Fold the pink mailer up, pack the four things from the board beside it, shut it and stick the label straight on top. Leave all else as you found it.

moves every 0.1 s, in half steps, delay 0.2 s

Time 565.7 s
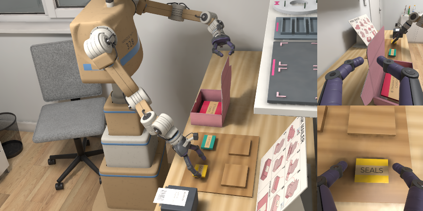C532 R513776570557581484472500404087t500448646i500551647e452734640 L558722707507521402400508494024t500521646i500480647e505699808

R490494497
R485494495
R486496497
R494498499499498502500
R497496501
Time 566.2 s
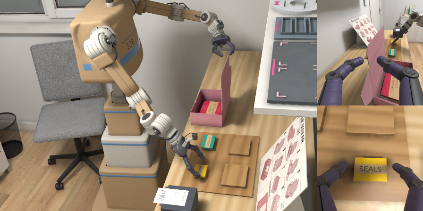C532 R512776570557581484472500404087t500448646i500551647e453734640 L558722708507521402400508494024t500521646i500480647e505699808

hold
R497500501t500507500i500495500
R497512501
R497522501499502497500
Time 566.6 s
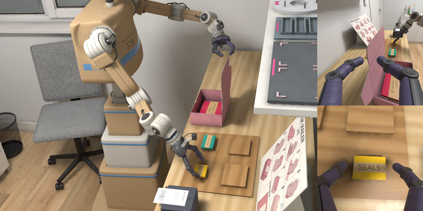C532 R511776570556581484473500404087t500448646i500551647e453734640 L558722708507521402400508494024t500521646i500480647e505699808

R497522501t500501500i500495500
R497512501500500500500i500495500
R497504501t500501500i500495500
R497500501t500503500i500495500
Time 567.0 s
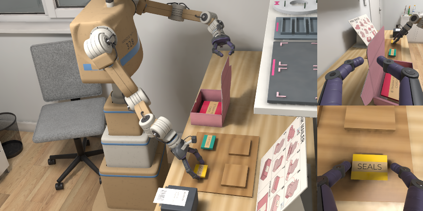C532 R511779570557581484472500404076t500455646i500547647e451735640 L558722708507521402400508494024t500521646i500480647e505699808

Ri500495500
Rt500505500i500495500
Rt500502500i500497500
Rt500507500i500490499
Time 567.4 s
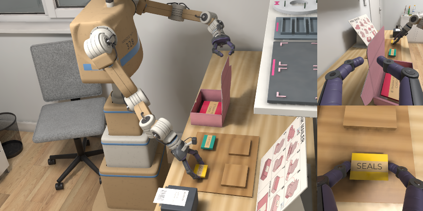C532 R511781570556581484473500404067t500457646i500540647e451735640 L558722708507521402400508494024t500521646i500480647e505699808

Rt500512499i500482497
R497494501t500514498i500479496
R497482501t500515498i500478496
R499466506t500516498
R506442529t500515498
R512428562500502500500
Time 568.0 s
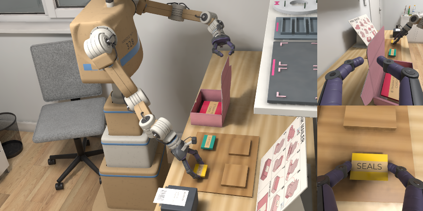C532 R511780570556581484473500404064t500458646i500539646e451735640 L558722707507521402400508494024t500521646i500480647e505699808

R519440598500504500500
R523464622500504500500
R526478630501504498500
R529482632501504498500
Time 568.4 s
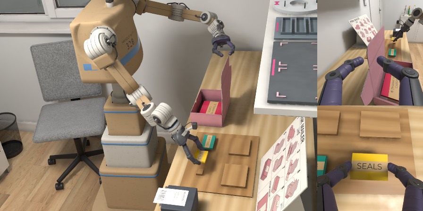C532 R513768581556581482471499404063t500459646i500539646e451735650 L559722707507521402400508494024t500521646i500480647e505699808

R535484635
R538488636
R542488638
R539490635503498499500
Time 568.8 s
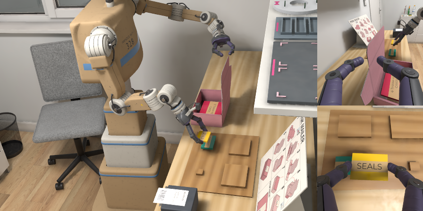C532 R519764608555581480468499405063t500459646i500539646e430742646 L558722708507520402400508494024t500521646i500480647e505699808

R532492636
R522492637e580472477
R512494639e583474503
R503498637
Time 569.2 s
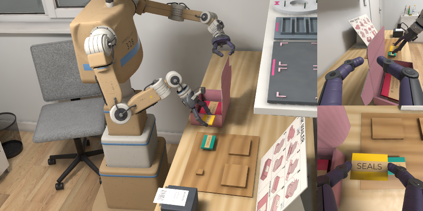C532 R527762635556581480468499405063t500459646i500539646e435737622 L559722707507521402400508494024t500521646i500480647e505699808

R499498640
R499498635
R499498617
R497498589
